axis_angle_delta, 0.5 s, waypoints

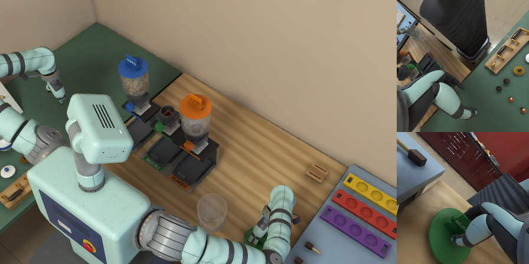R 361 -375 26, 0 0 -100, -97 26 0, 30, tips 13 18 105, 18 61 105, 3 60 105. L 291 498 287, 7 54 -84, 4 84 55, 31, tips 13 -9 104, 12 -69 105, 5 -37 62. Base. Camera -247 -555 1478, 48 35 -80, 58 -81 -1

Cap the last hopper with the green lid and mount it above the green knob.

right position: 0.0 0.0 0.0; gripper: 0.1; thumb: 0.0 1.2 0.0; index: 0.0 -1.0 0.0; middle: 0.0 -1.0 0.0
left position: 0.0 0.0 0.0; gripper: 3.1; thumb: 0.0 0.0 0.0; index: 0.0 0.0 0.0; middle: 0.0 0.0 -0.1
base: 0.0 0.0 0.0
